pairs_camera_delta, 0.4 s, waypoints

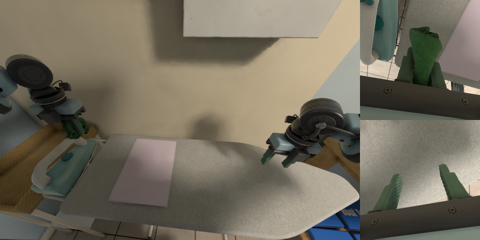R 337 149 425, -1 76 65, 99 10 -11, 60. L -367 41 428, 0 77 64, 100 -1 1, 17. Base. Head 2 40. Camera 1391, 0 -76 -64

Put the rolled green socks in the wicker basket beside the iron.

R: position x=-1 y=+0 z=+0 | L: position x=-1 y=+0 z=+1 rotation rx=+0.0 ry=-0.1 rz=-0.1 grip=-3 | base forward=-3 left=+70 turn_left=+2.2
